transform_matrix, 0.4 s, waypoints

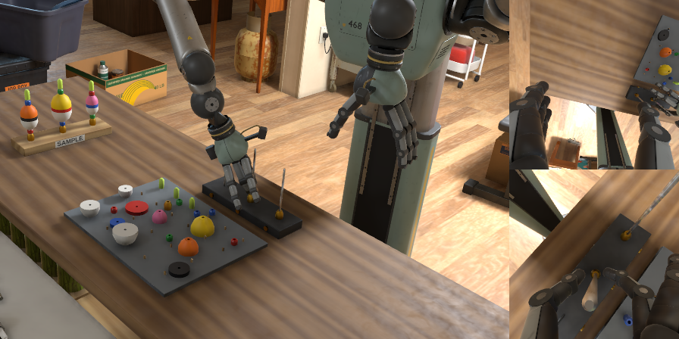R 382 -148 70, -26 42 -87, 85 53 0, 26, tips 0 -23 145, 23 102 130, 0 21 147, -23 102 130. L 527 189 345, 0 0 -100, 0 -100 0, 126, tips 0 76 145, 23 -74 147, 0 -74 147, -23 -74 147. Base. Camera 1559 603 844, -75 -47 -46, -57 82 8
right matrix: -0.460 0.848 -0.263 0.382 0.735 0.530 0.423 -0.148 0.498 0.002 -0.867 0.070; gripper: 0.026; thumb: 0.000 -0.023 0.145; index: 0.023 0.102 0.130; middle: 0.000 0.021 0.147; ring: -0.023 0.102 0.130
left matrix: 1.000 0.000 -0.003 0.527 0.000 -1.000 0.000 0.189 -0.003 0.000 -1.000 0.345; gripper: 0.126; thumb: 0.000 0.076 0.145; index: 0.023 -0.074 0.147; middle: 0.000 -0.074 0.147; ring: -0.023 -0.074 0.147
base: 0.000 0.000 0.000

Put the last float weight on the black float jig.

right matrix: -0.461 0.848 -0.260 0.388 0.735 0.529 0.424 -0.153 0.498 0.004 -0.867 0.179; index: 0.023 0.102 0.129; middle: 0.000 0.021 0.146; ring: -0.023 0.102 0.129
left matrix: 1.000 0.000 -0.003 0.527 0.000 -1.000 0.001 0.189 -0.003 -0.001 -1.000 0.346
